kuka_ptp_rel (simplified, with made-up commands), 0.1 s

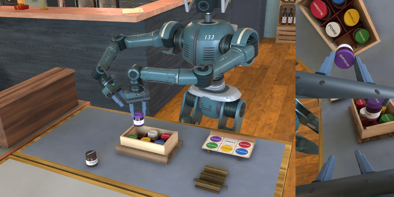R joints 69 73 -87 94 -50 71 -95, 395 -284 141, -15 69 -70, 98 21 0, 50. L joints 77 -10 -80 59 -108 94 123, 482 -110 156, 1 0 -100, 83 -56 0, 46. Torso joints 442. Base. Camera 1511 840 840, -70 -60 -40, -63 77 -5

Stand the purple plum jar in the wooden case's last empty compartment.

L: PTP_REL {A1 -0.31, A2 0.13, A3 -0.02, A4 0.04, A5 -0.05, A6 -0.26, A7 0.20}
L: GRIP(34.1)
